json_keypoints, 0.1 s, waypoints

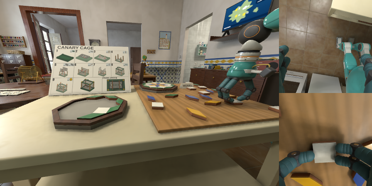R 411 -494 19, 1 1 -100, 23 97 2, 32, tips 0 -26 130, 12 24 131, -12 23 131. L 289 357 268, 0 0 -100, 0 -100 0, 126, tips 0 75 145, 12 -74 147, -12 -74 147. Base. Head -19 16. Camera 181 -30 156, 91 -31 -27, -32 -95 0
{"right": {"points": [409.0, -495.1, 138.6, 404.6, -519.2, 18.3, 416.7, -468.2, 19.0], "thumb": [0.0, -26.4, 129.7], "index": [11.5, 23.5, 130.7], "middle": [-11.5, 22.6, 130.8]}, "left": {"points": [289.6, 357.2, 388.1, 289.3, 283.6, 268.5, 289.2, 429.7, 267.8], "thumb": [0.0, 75.1, 145.4], "index": [11.5, -74.0, 146.6], "middle": [-11.5, -74.0, 146.6]}, "base": [0.0, 0.0, 0.000], "head": [-0.325, 0.278]}

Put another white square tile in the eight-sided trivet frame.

{"right": {"points": [409.1, -495.1, 144.6, 406.4, -511.6, 24.4, 414.9, -475.7, 24.9], "thumb": [0.0, -22.1, 127.4], "index": [11.5, 20.2, 129.3], "middle": [-11.5, 20.0, 129.4]}, "left": {"points": [289.5, 356.2, 388.4, 289.5, 283.1, 268.5, 289.5, 429.2, 268.4]}, "base": [0.1, 0.0, 0.000], "head": [-0.323, 0.278]}
